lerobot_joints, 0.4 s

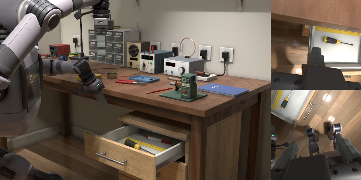R joints 142 -12 -115 50 -29 100 -124, 400 54 500, 0 0 -100, 0 -100 0, 94. L joints 38 75 -40 137 52 -91 96, 389 349 211, 45 19 -87, 63 -76 17, 0. Torso joints 128. Camera 445 -1289 668, 6 97 -24, 100 -6 0
{"right_j1.pos": 142.3, "right_j2.pos": -11.9, "right_j3.pos": -115.5, "right_j4.pos": 50.3, "right_j5.pos": -29.4, "right_j6.pos": 100.2, "right_j7.pos": -124.5, "right_grip.pos": 100, "left_j1.pos": 37.7, "left_j2.pos": 74.6, "left_j3.pos": -39.6, "left_j4.pos": 136.7, "left_j5.pos": 52.4, "left_j6.pos": -91.5, "left_j7.pos": 95.7, "left_grip.pos": 0, "t1.pos": 127.9}

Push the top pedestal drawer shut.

{"right_j1.pos": 142.2, "right_j2.pos": -11.9, "right_j3.pos": -115.5, "right_j4.pos": 50.3, "right_j5.pos": -29.4, "right_j6.pos": 100.2, "right_j7.pos": -124.5, "right_grip.pos": 100, "left_j1.pos": 37.2, "left_j2.pos": 53.8, "left_j3.pos": -54.1, "left_j4.pos": 132.8, "left_j5.pos": 24.3, "left_j6.pos": -97.1, "left_j7.pos": 101.5, "left_grip.pos": 0, "t1.pos": 127.9}
